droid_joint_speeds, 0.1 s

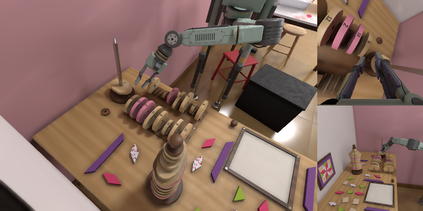R joints -29 113 97 109 -81 -48 71, 770 -298 134, 48 -39 -79, 18 -83 52, 26. Torso joints 593. Base. Camera 1310 16 695, -61 -24 -76, -43 90 6

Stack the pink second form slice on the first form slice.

[0.37, -0.32, -0.27, -1.23, -0.94, -1.20, 1.94, 0.78, 0.003, 0.000, 0.000, 0.00]
